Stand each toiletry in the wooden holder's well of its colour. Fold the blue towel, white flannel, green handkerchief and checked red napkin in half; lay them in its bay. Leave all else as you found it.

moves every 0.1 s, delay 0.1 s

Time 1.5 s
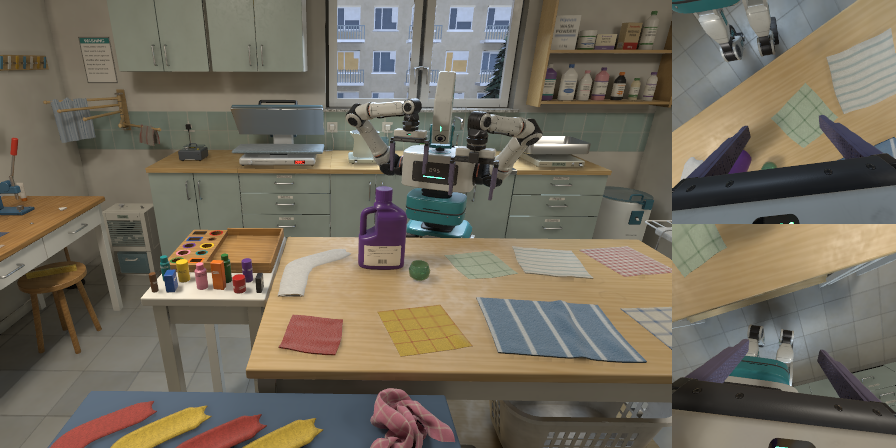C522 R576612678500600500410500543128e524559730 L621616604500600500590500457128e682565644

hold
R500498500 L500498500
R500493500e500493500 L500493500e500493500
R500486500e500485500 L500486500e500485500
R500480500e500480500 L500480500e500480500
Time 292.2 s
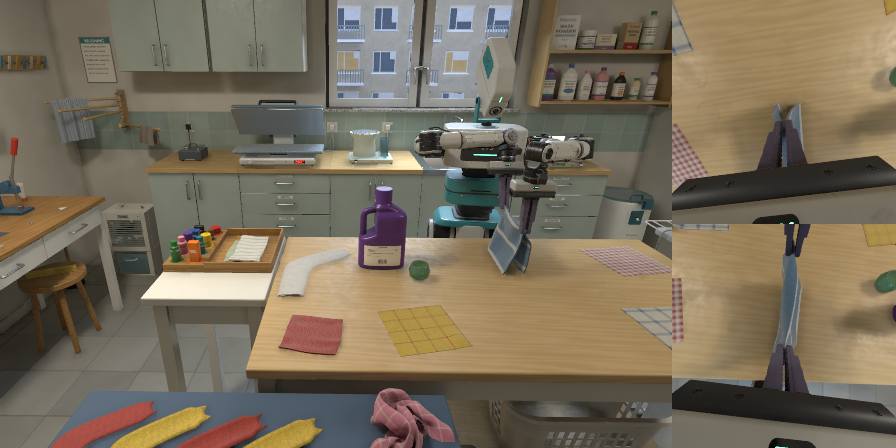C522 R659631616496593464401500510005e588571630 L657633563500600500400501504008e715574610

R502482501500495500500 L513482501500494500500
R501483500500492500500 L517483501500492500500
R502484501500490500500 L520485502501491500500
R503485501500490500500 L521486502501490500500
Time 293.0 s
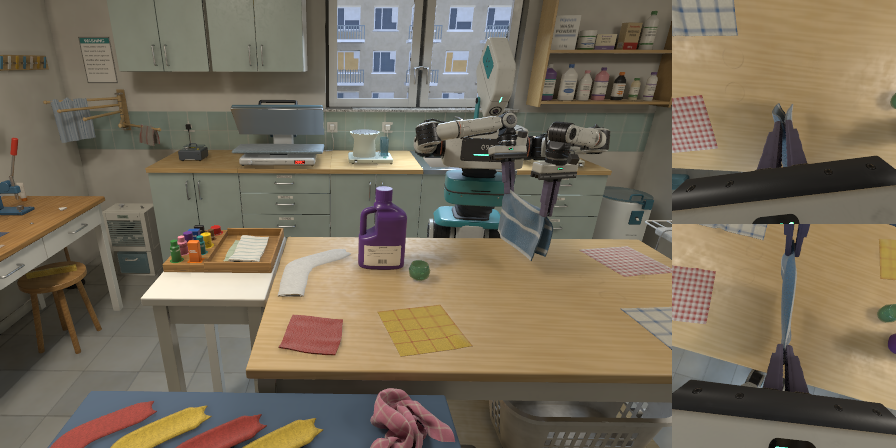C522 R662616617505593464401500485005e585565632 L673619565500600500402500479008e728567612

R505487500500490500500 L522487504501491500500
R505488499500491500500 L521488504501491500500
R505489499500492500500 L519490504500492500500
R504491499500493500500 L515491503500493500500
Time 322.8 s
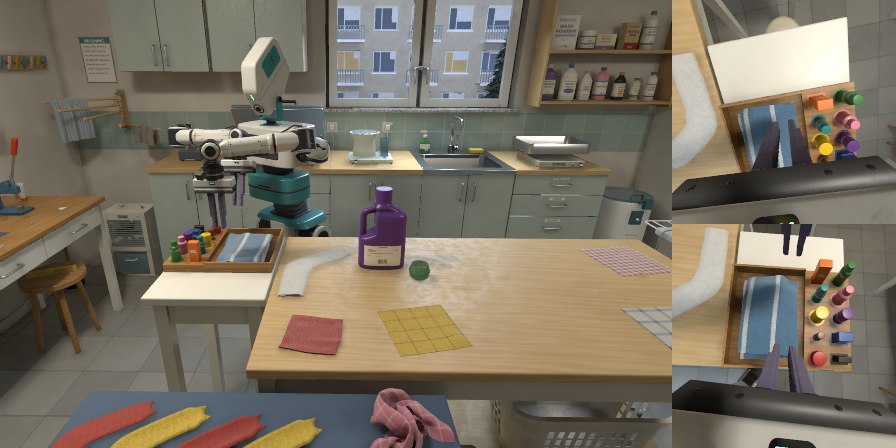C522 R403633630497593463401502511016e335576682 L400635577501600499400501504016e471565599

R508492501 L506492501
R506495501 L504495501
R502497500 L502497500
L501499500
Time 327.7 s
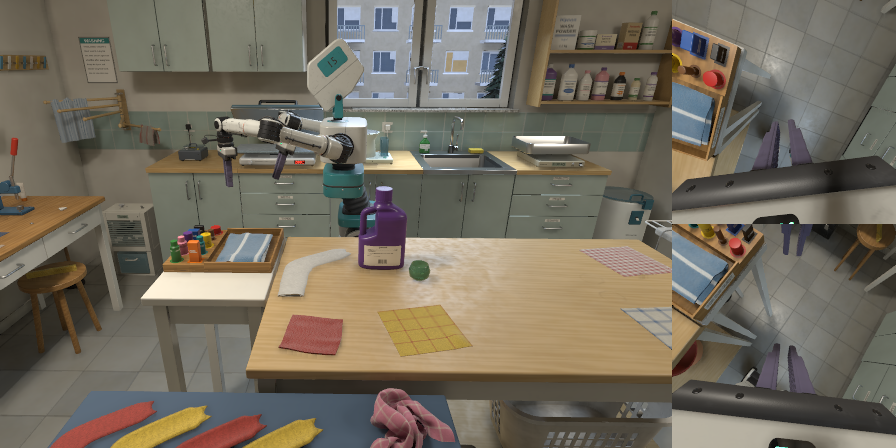C522 R431629713467593483458502591016e436573797 L384631688501600498452502588016e441563640

B440500500
B438500500
B436500500
B435500500
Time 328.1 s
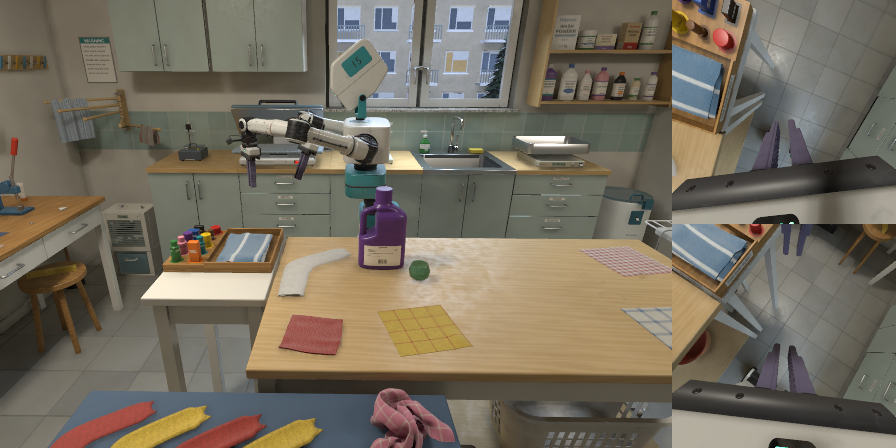C522 R458629712467593483458502591016e463573796 L411631687501600498452502588016e467563639

B433500500
B431500500
B429500500
B428500500
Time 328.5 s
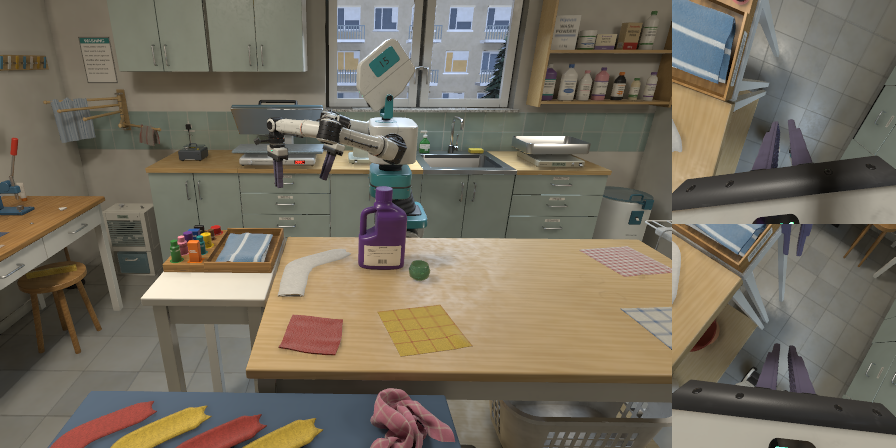C522 R488629710467593483458502591016e493573794 L441631685501600498452502588016e497563637

B428500500
B427500500
B427500500
B426500500
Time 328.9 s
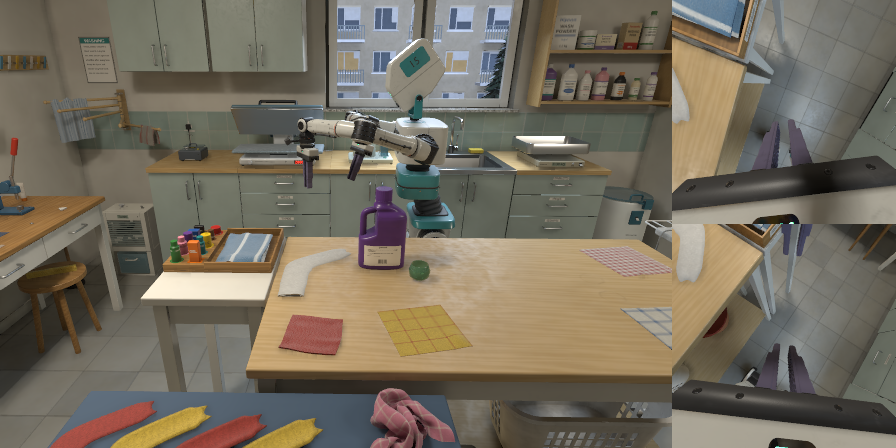C522 R520629709467593483458502591016e525573793 L473631684501600498452502588016e530563635

B426500500
B427500499
B427500499
B427500500
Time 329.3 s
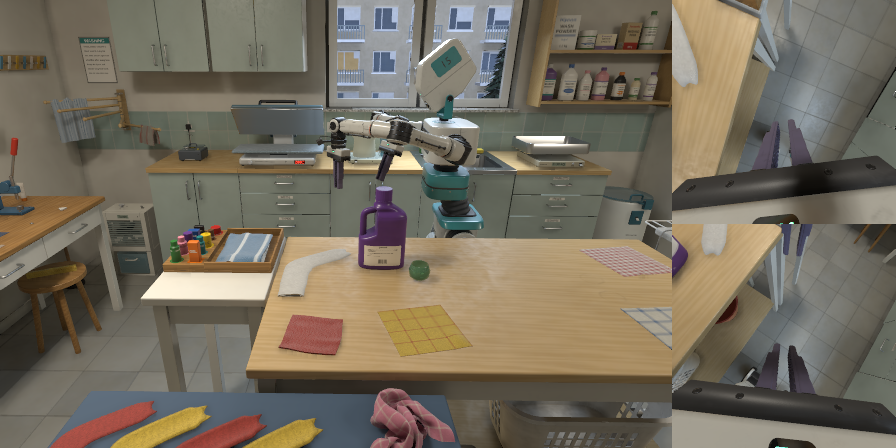C522 R554629707467593483458502591016e559573791 L506631682500600498452502588016e562563634

B428500500
B430500500
B431500500
B433500500
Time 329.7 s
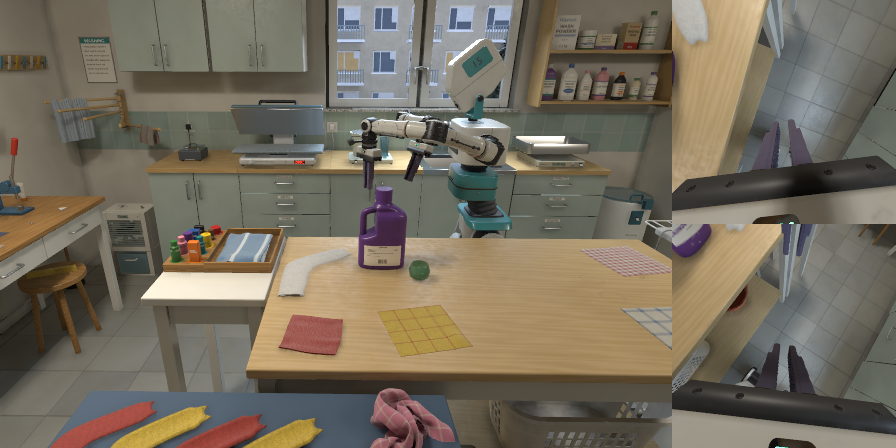C522 R586629705467593483458502591016e591573789 L539631680500600498452502588016e595563632

B435500500
B436500500
B438500500
B441500500
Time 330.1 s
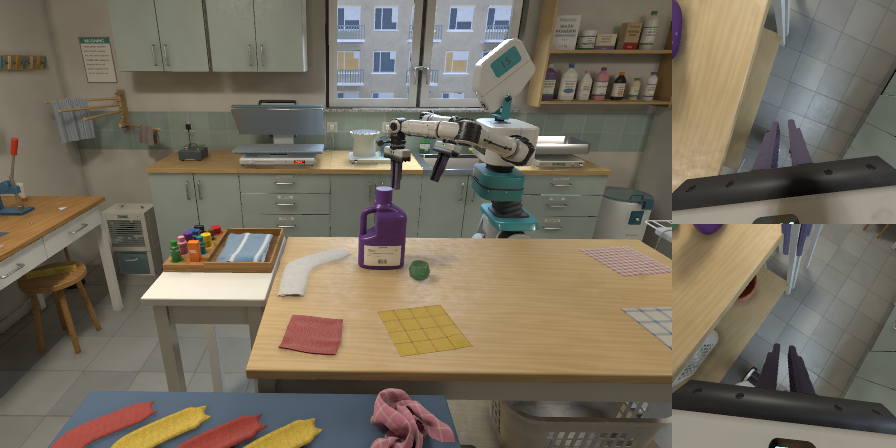C522 R615629704467593483458502591016e620573788 L568631679500600498452502588016e624563630

B443500500
B446500500
B449500500
B452500500
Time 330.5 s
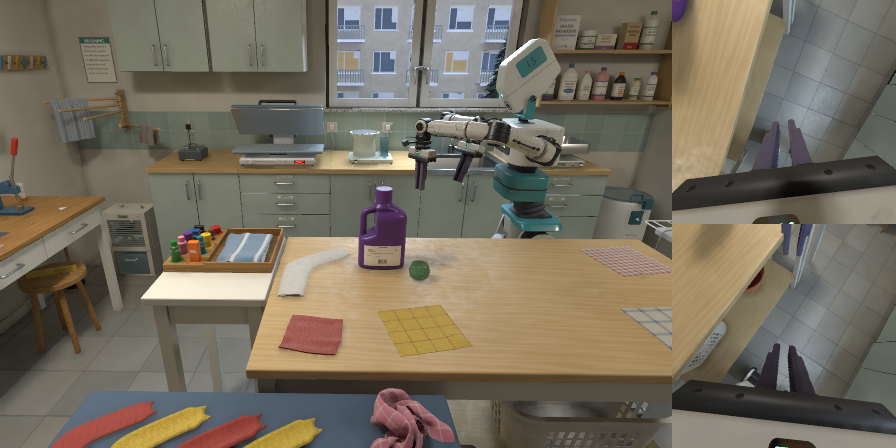C522 R641629702467593483458502591016e646573786 L594631677500600498452502588016e650563629

B455500500
B458500500
B461500500
B465500500
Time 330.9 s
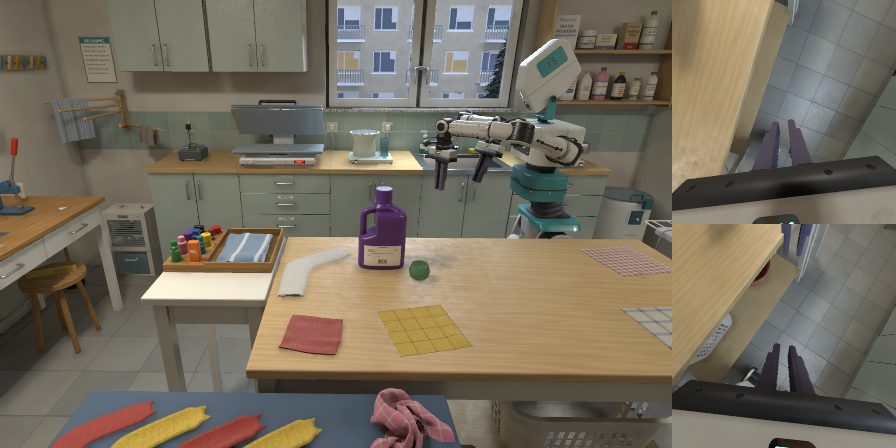C522 R661629701467593483458502591016e666573785 L614631676500600498452502588016e670563628

B469500500
B473500500
B477500500
B480500500
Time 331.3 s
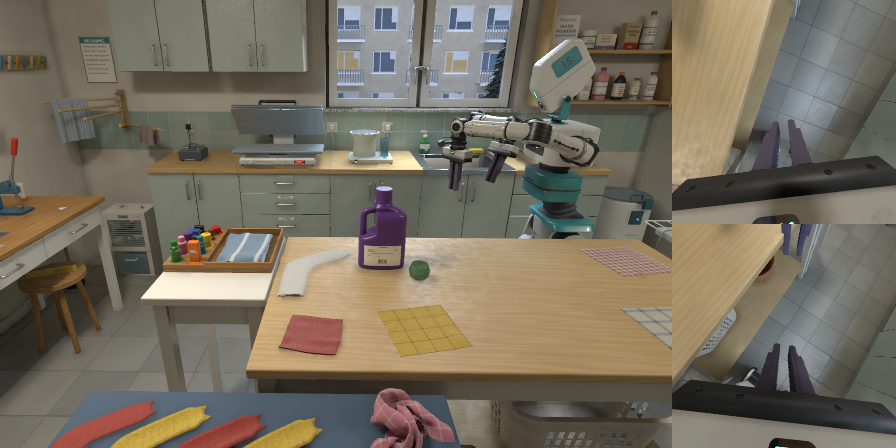C522 R676629700467593483458502591016e681573785 L628631675500600498452502588016e684563627

B484500500
B488500500
B493500500
B497500500
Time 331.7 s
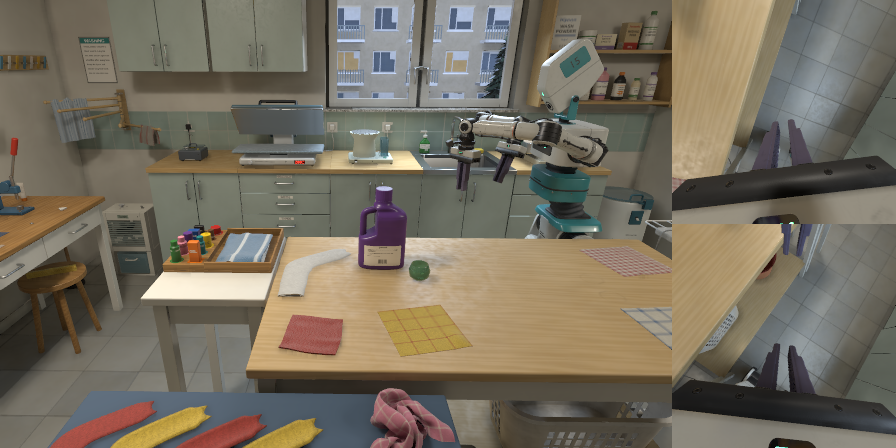C522 R683629700467593483458501591016e688573784 L636631675500600498452502588016e692563627

hold
hold
hold
hold
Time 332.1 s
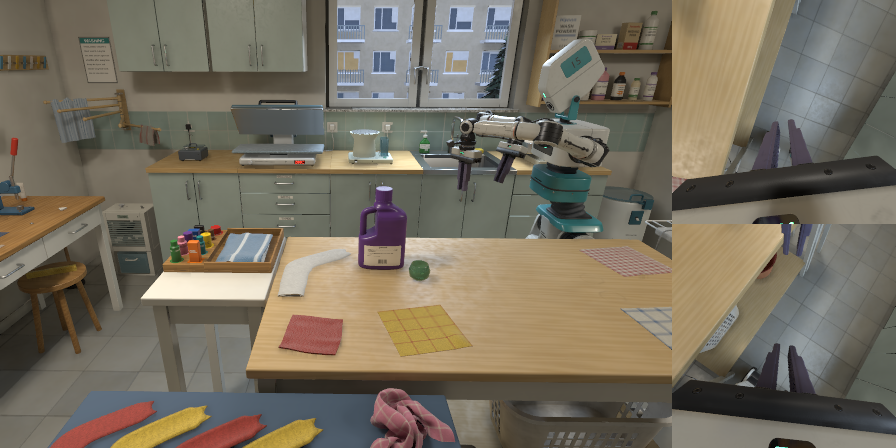C522 R684629700467593483458502591016e689573784 L636631675500600498452502588016e693563627

B500500501
B500500505
B501500511
B502500518
B502500525
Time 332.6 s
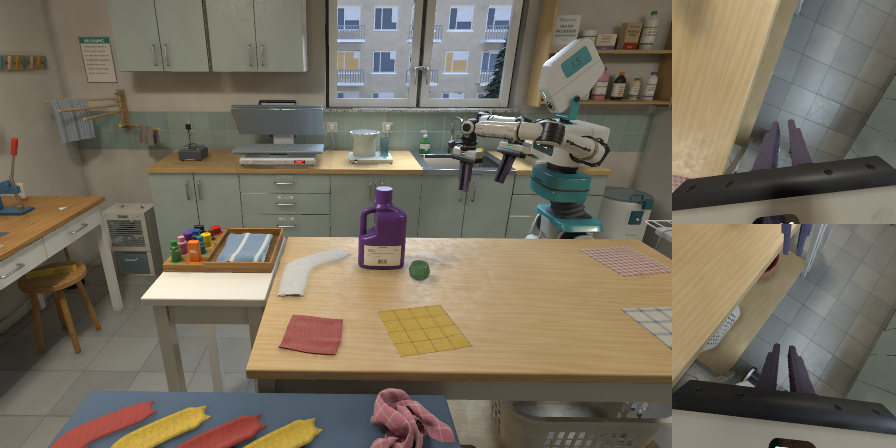C522 R684629698467593483456502590016e687573783 L637631672501600498450502587016e694563625

L500500499 B502500532
B503500538
R500500499 B504500544
R500500499 L500500499 B504500550
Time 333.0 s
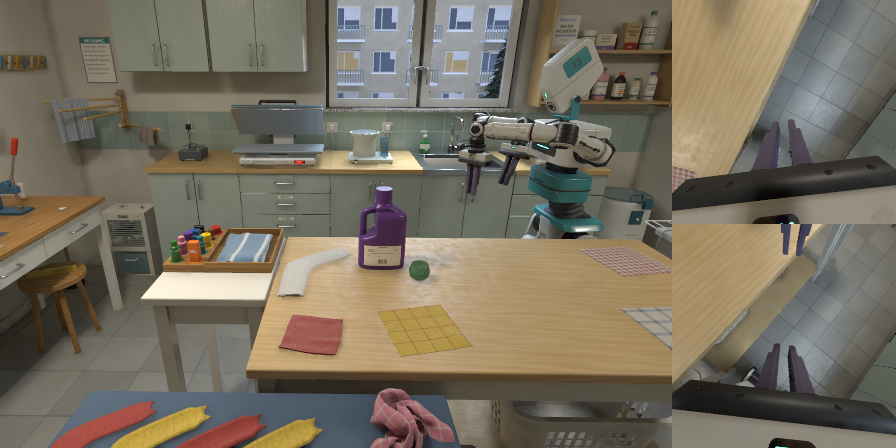C522 R685629689470593479447502585016e681573774 L642631658501600498441502581016e702563618

B504500555
B505501560
B505501565
B505500569
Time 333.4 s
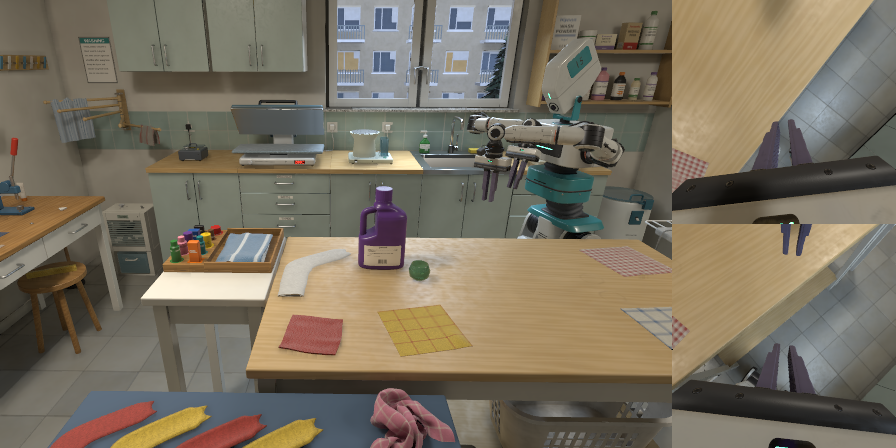C522 R690629673474593474433502574016e671573757 L653631635501600499428502569016e719563607

B506500573
L501500500 B506500576
R500500499 B506501578
B506501579
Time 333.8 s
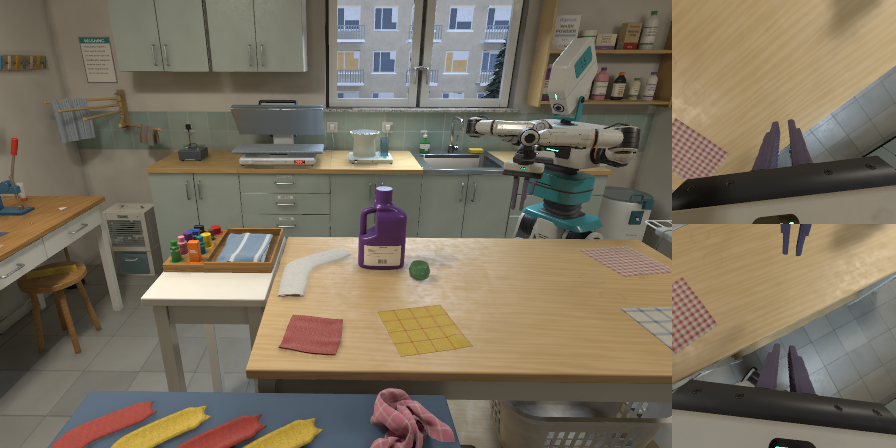C522 R701629655480593469418502557016e663573733 L673631609501600499414502551016e743563597

B506500581
B506500582
B507501582
B507501581
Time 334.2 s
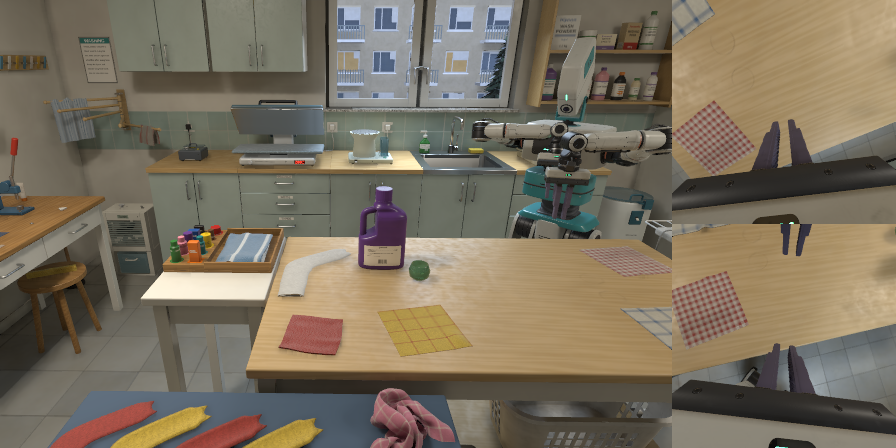C522 R716629638489593465406502534016e660573705 L701631587501600499404502527016e772563593

B506500581
B506500579
B506500576
B506501574
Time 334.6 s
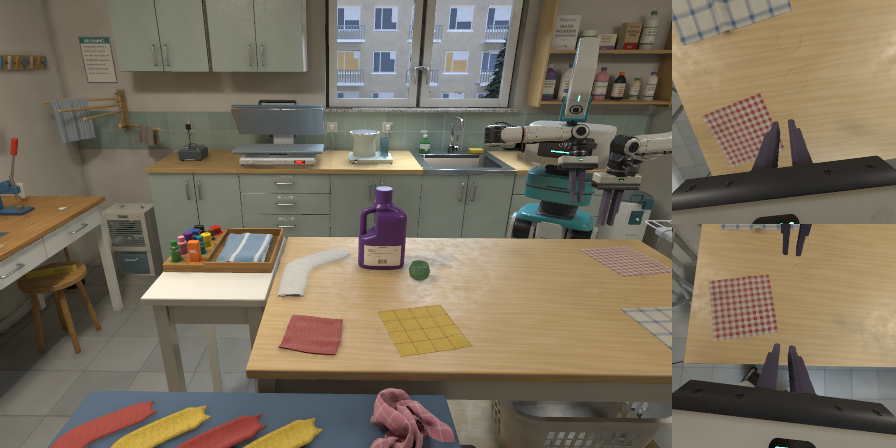C522 R736629626498593463401501510016e664573676 L733631573501600500400501503016e800563596

B506501571
B505500567
B505500562
B504500557
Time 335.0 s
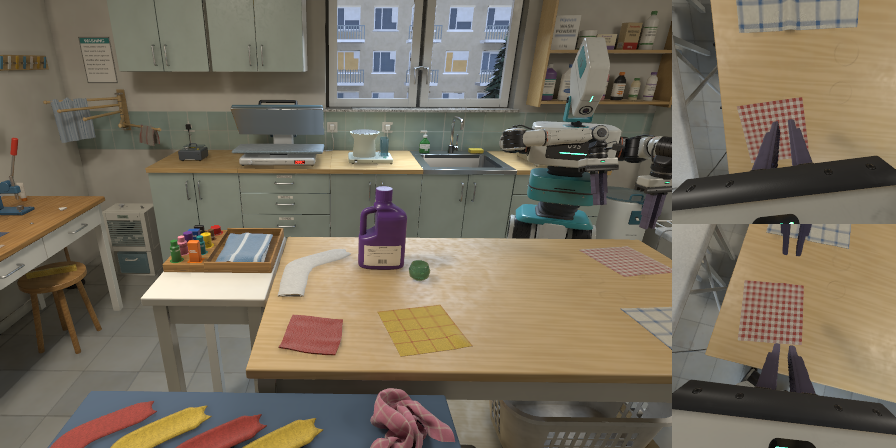C522 R754629620506593464401501488016e674573653 L764631567501600500402501481016e824563605

L499500500 B504500552
B504500547
R499500500 B504500541
B503500534
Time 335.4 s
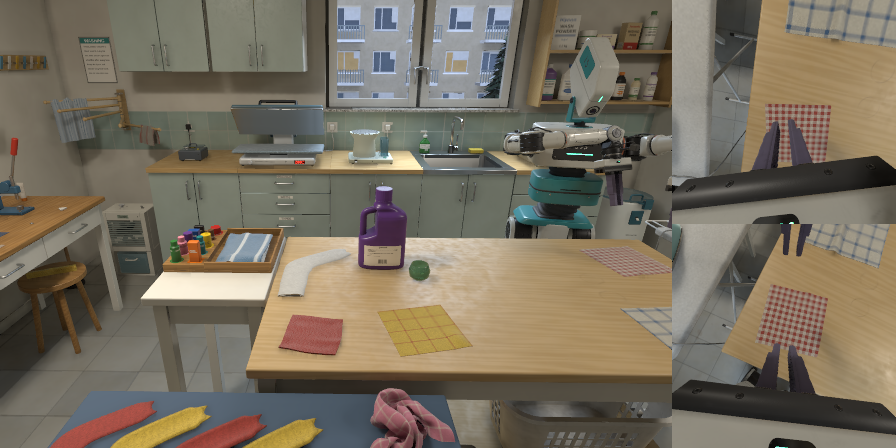C522 R768629618511593465404501473016e685573637 L785631568501600500406501466016e840563615

B502500527
L499500500 B501500521
B501500515
R499500500 B501500508
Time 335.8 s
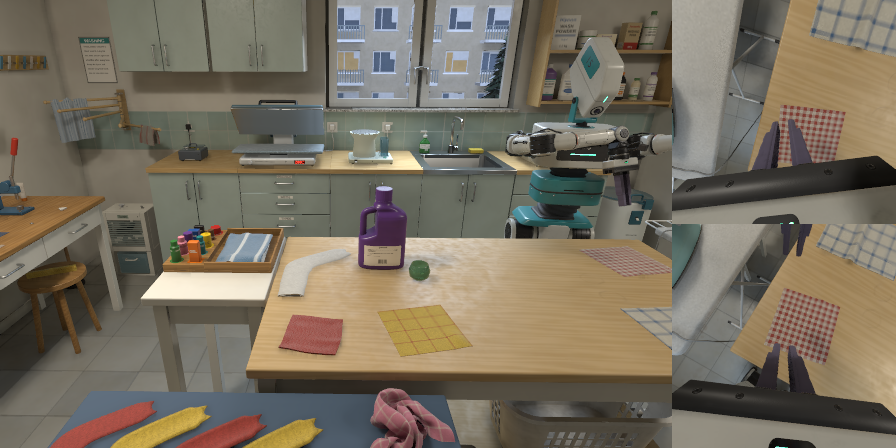C522 R775629618514593466406501465016e691573630 L796631569502600500409502459016e848563621

hold
hold
hold
hold
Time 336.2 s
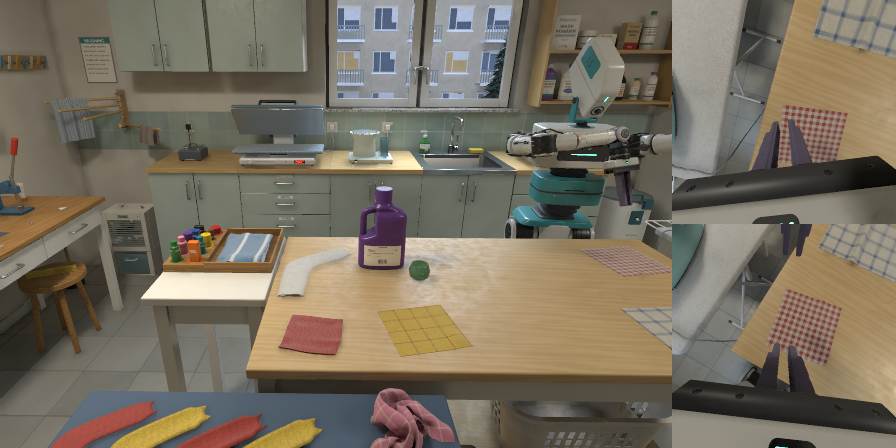C522 R775629618514593466407502464016e692573628 L797631569502600500409502458016e849563622

hold
R499504499501501500503 L497504500500501500500
R497508498503501501507 L493508500500502500506
R495514497505502502500 L489513499500503500500
R494520496506503502513 L486517499500505500512
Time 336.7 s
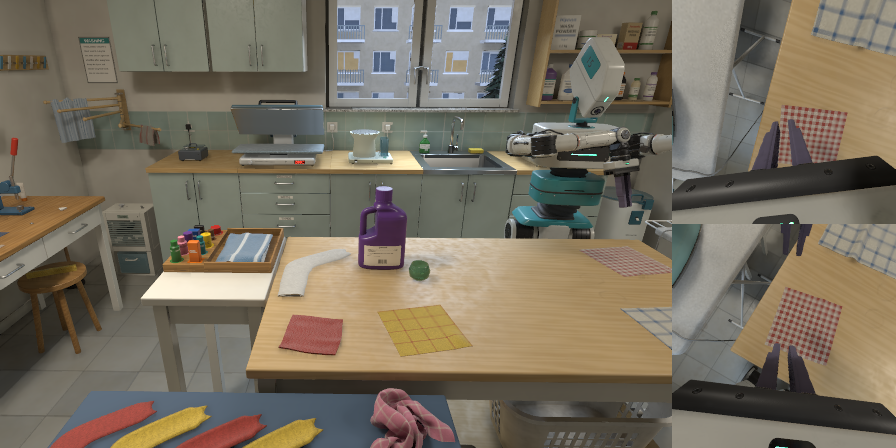C522 R775631617514594468406502465016e692574628 L796633569502600500409502459016e848564621

R493523496507504502500 L483520500500505501500
R492523495507504502505 L482521499500505501517
R492523495507504502500 L483520499500506500500
R492523495507504502506 L483521499500506500505
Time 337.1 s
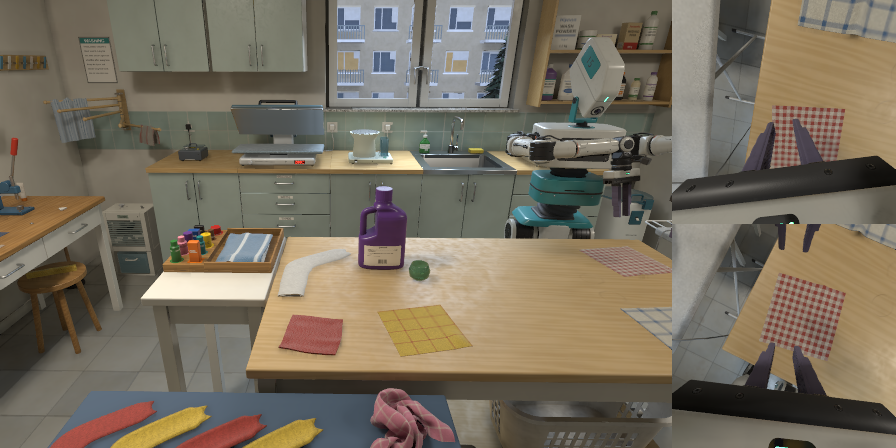C522 R772640615509597477404502471034e691579628 L789641569501600500406501466033e844568618

R493523495507504502500 L483521499500505501500
R493523495508504503505 L483520499499505501505
R493523496508504503500 L483520500499505501500
R493523496507504502505 L483521500500505500506
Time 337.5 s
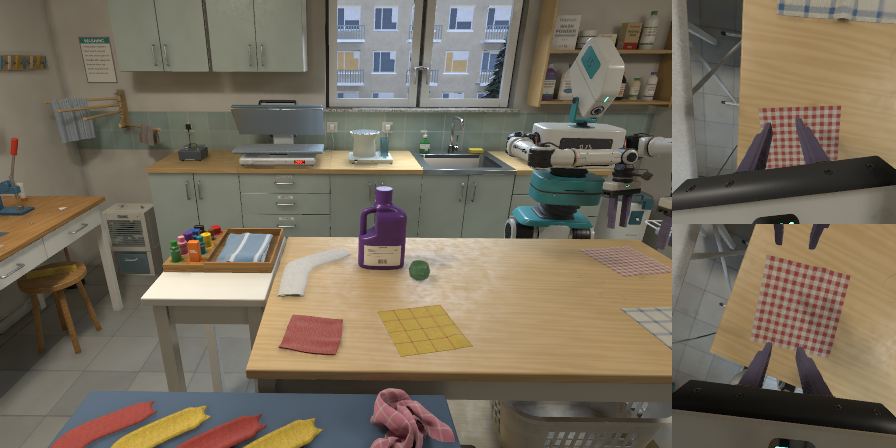C522 R769651613504599488403501477045e691585627 L781651568501600500403501474043e838573616

R494523496506504502500 L484521499500505500500
R494523497506504502500 L485521499500505501500
R497523498504502501500 L490522499500504501500
R498522498 L494523500
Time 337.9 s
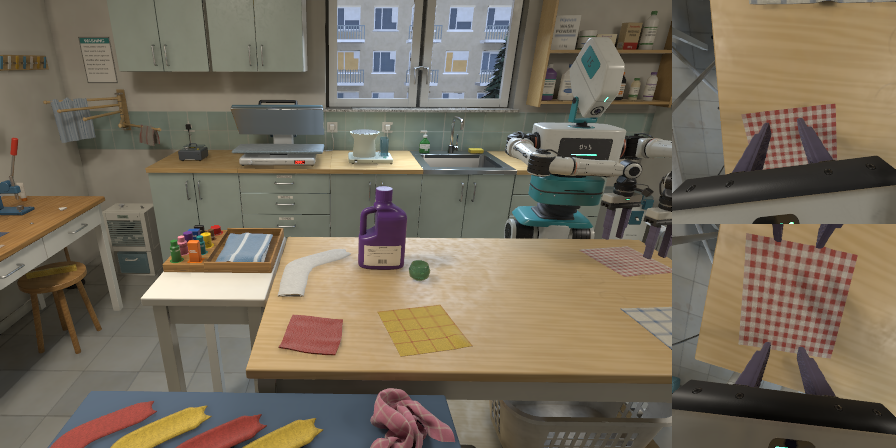C522 R766661612500600499401500483050e692591627 L774660568500600501402500482049e832578613

R499519499 L496521500
R500515499 L498518500499500500500
R500511500 L500513500
R500507500 L501508500
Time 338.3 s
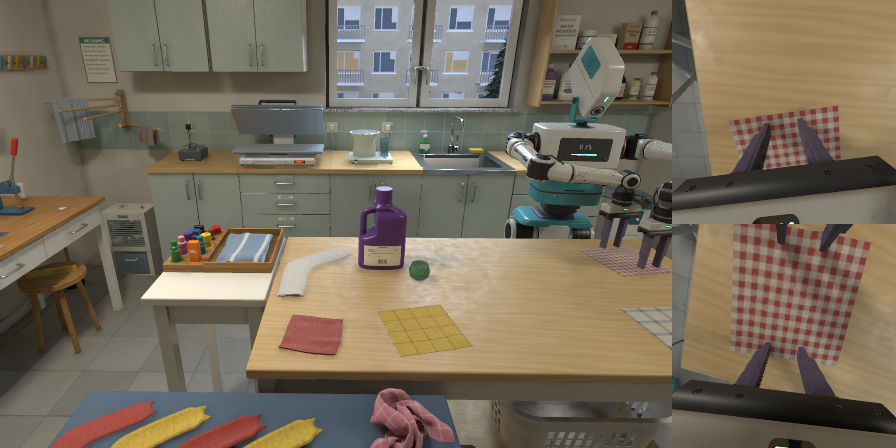C522 R765670611500600500401500483050e692596627 L772670568500600500401500484049e829583613

R500503500 L500504500
hold
L500500500
hold
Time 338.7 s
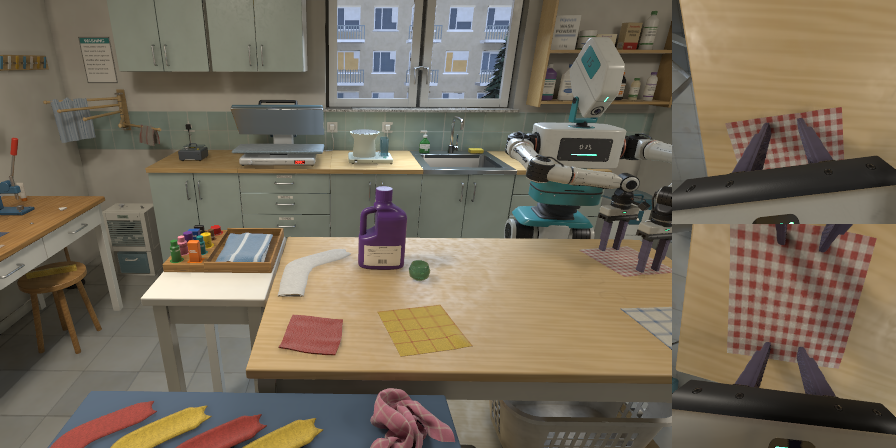C522 R765672611500600500401500483050e692597628 L772672568500600500401500484049e829584613

R500500500
R500501500 L500501500
R500502500
L500502500
R500501500 L500502500
R500502500
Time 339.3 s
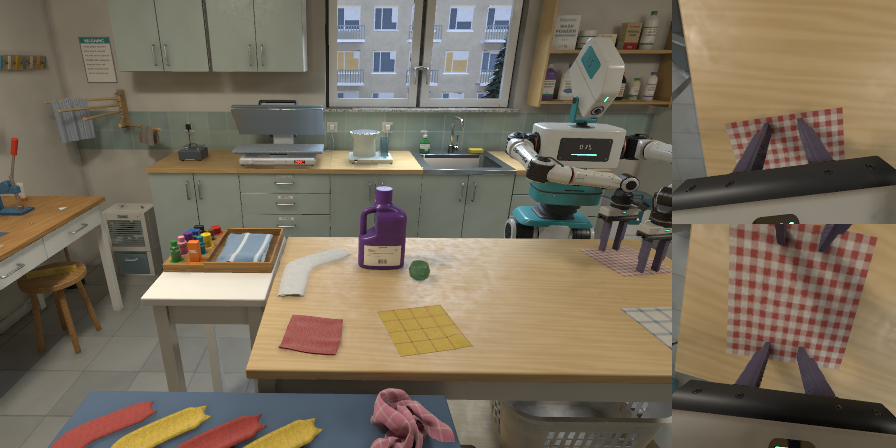C522 R765672611500600500401500483050e692597628 L772672568500600500401500484049e829584613

L500501500
R500502500 L500502500
hold
R500503500 L500502500
L500503500
hold
R500502500500500500492 L500503500500500500492
hold
R500503500
hold
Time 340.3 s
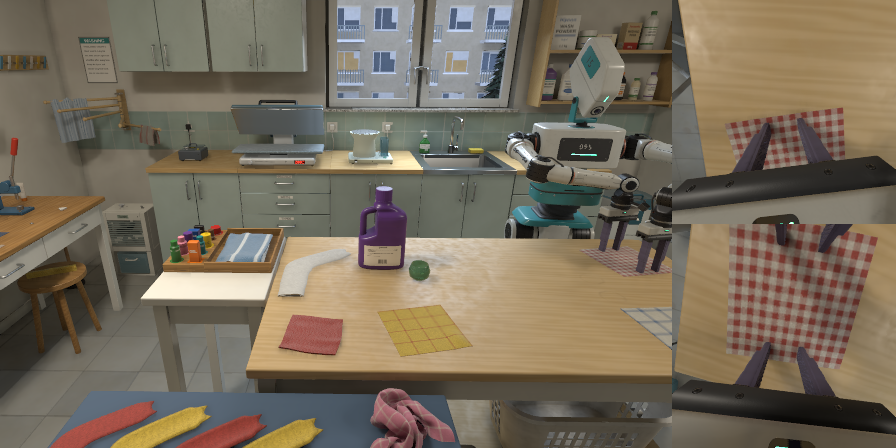C522 R765672611500600500401500483050e692597628 L772673568500600499401500484049e829585613

L500502500
hold
R500502500500500500494 L500503500501500500494
hold
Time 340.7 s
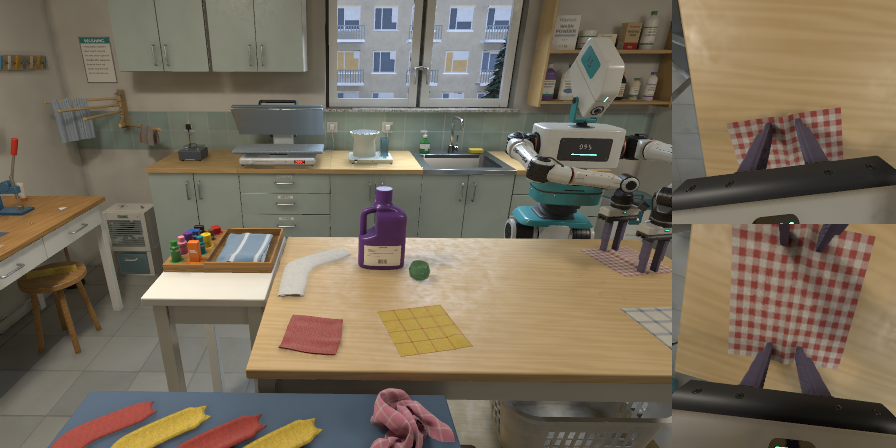C522 R765672611500600500401500483042e692597628 L772673568500600499401500484042e829585613

R500502500500500500493 L500502500500500500493
R499503500
R499503500501500500494 L501503500500500500494
hold
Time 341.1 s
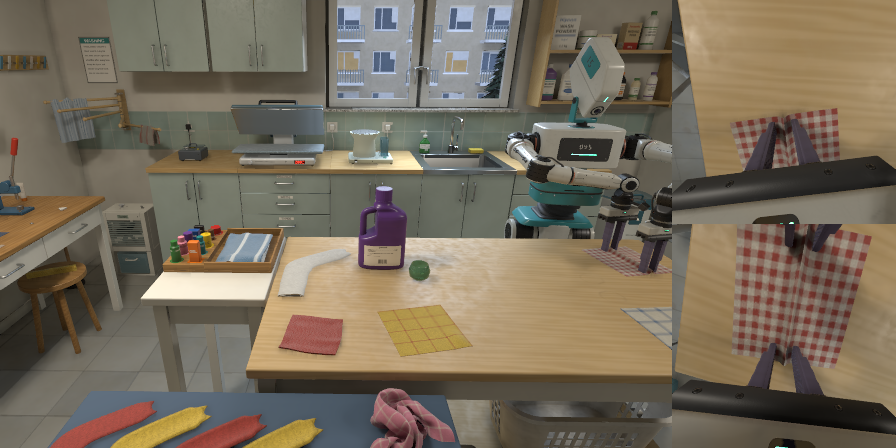C522 R765672611500600499401500483029e692597628 L772673568500600500401500483029e829585613

R500502500500500500493 L500503500500500500494
hold
R500503500500500500494 L500503500501500500493
hold
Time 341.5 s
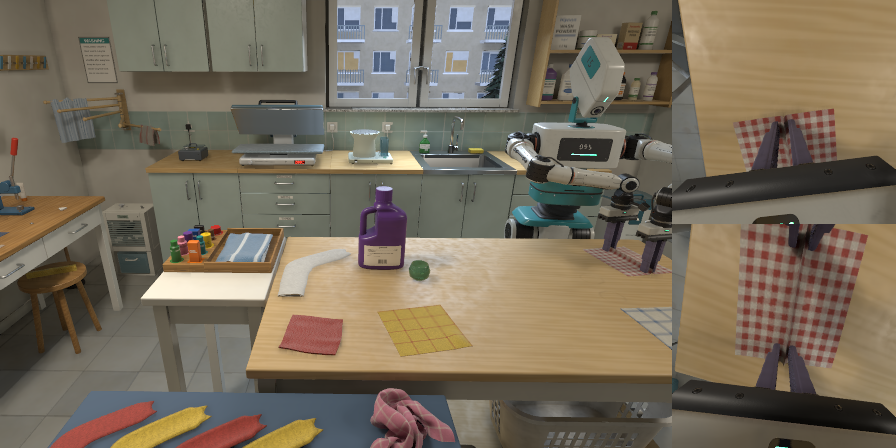C522 R765672611500600500401500483017e692597628 L772673568500600499401500483017e829585613

R500503501500500500496 L500503500500500500496
hold
R500503500500500500497 L501503500500500500497
hold
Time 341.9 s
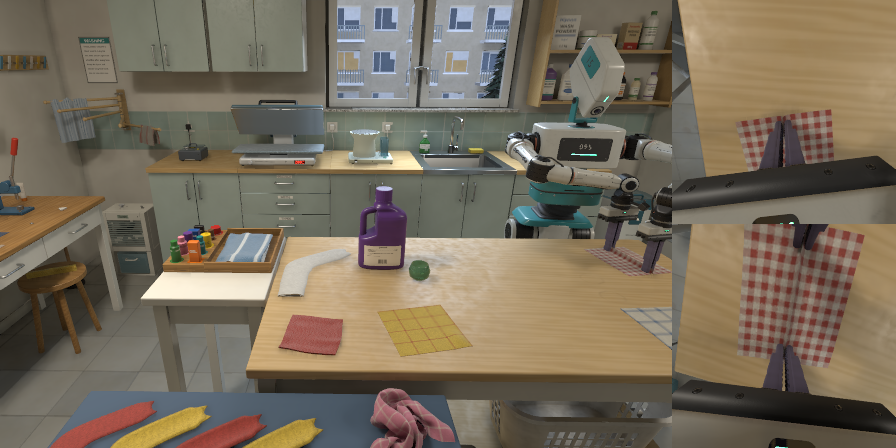C522 R765672611500600499401500483005e692597628 L772673568500600500401500483005e829585613

R500502500
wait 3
R500499500 L501499500
R500494500 L501494500
R500486500 L500486500
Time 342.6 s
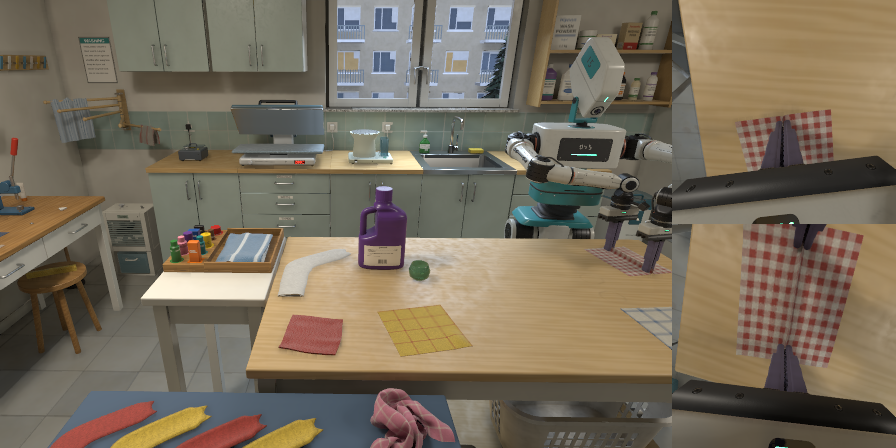C522 R765672611500600500401500483002e692597628 L772672568500600500401500483002e829585613

R500479500 L500479501
R500477500 L500477500
R500477500 L500477500
R500477500 L500477500
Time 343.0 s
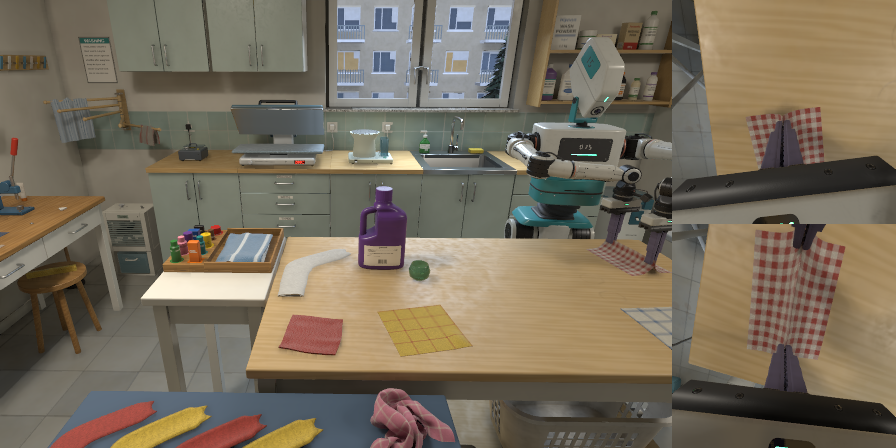C522 R765663611500600499401500483002e692593627 L772663568500600500401500483002e830580613

R500477501 L500477500
R500477500 L500477500
R500477500 L501477500
R502477500 L501477500
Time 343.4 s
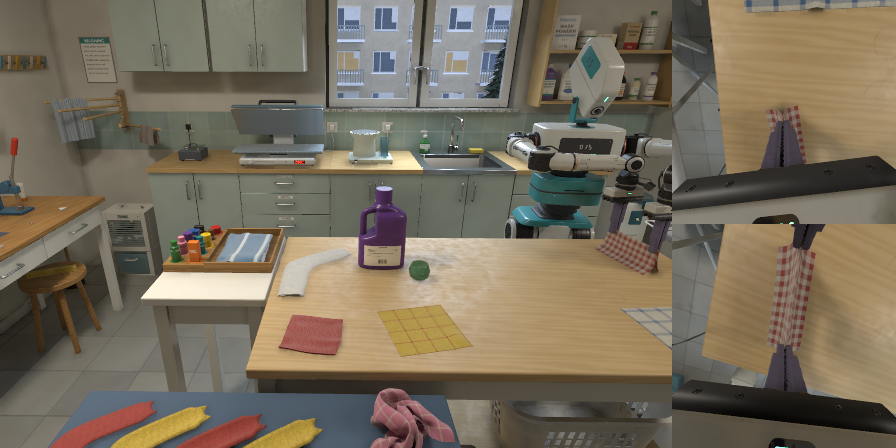C522 R765652611500600499401500483002e691588627 L772653568500600500401500483002e831575614

R503478500 L502477500
R503478500501499500500 L505477500
R502478500501498500500 L507478501501498500500
R503478500500496500500 L509478502501495500500
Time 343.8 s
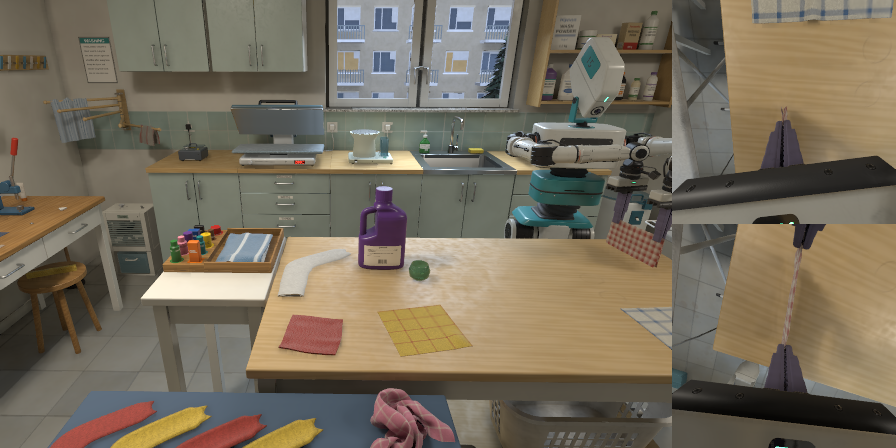C522 R766642611500600500402500482002e693582627 L774642568500600500401500483002e832571615

R502478500500494501500 L511478502500493500500
R503478501500493500500 L513479502500493500500
R504479501500493500500 L514479503500494500500
R505479500500493500500 L514479503500493500500
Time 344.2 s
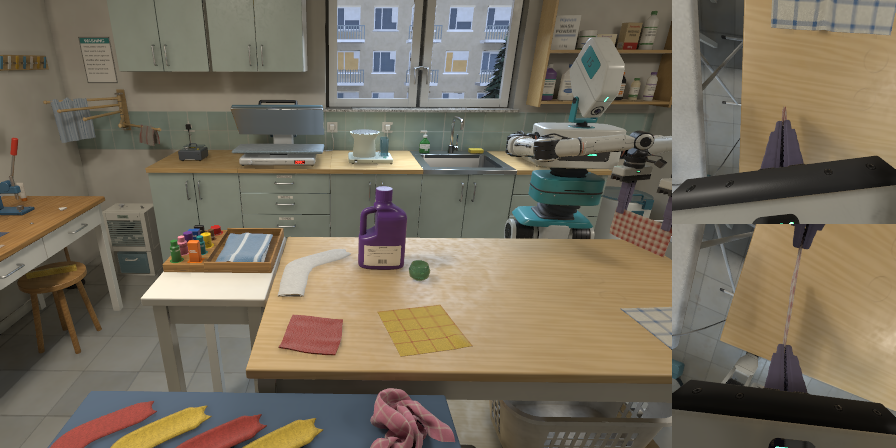C522 R768632611500600500404500473002e695577627 L779633569500600500404500473002e836566617

R505480500500493500500 L515479503500493500500
R505480500500493500500e506484503 L515480504500494499500
R505480500500494500500e507479504 L514481503500493499500
R504483500500495500500e505483504 L512483503501494500500
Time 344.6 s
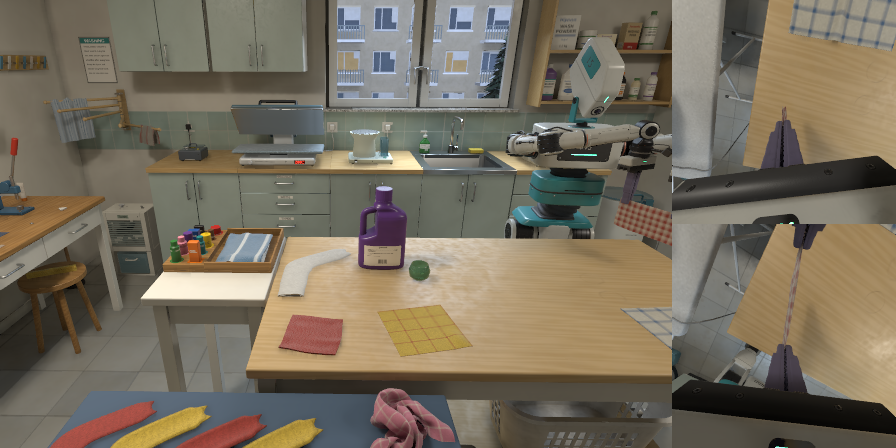C522 R770623611500600500407500463002e698571628 L786623570500600500407500464002e842562620

R503487499500495500500 L510486502501496500500
R502490499500496500500 L508490501500497500500
R502493500500498500500 L505493501500497500500
hold
